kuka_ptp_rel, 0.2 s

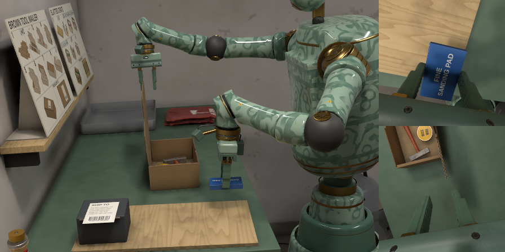R joints 93 26 -56 50 129 -137 -16, 629 -251 262, -2 21 -98, 100 1 -2, 34. L joints 59 61 -59 122 106 -113 88, 418 285 98, 8 0 -100, -7 -100 -1, 54. Torso joints 306. Base. Camera 570 1604 641, -4 -96 -28, -100 6 -5

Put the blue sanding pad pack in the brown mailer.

R: PTP_REL {A1 -0.01, A2 0.10, A3 -0.03, A4 0.22, A5 0.11, A6 -0.02, A7 0.15}
L: PTP_REL {A1 6.19, A2 -7.25, A3 -2.97, A4 -3.58, A5 3.73, A6 -5.32, A7 6.99}
L: GRIP(51.7)
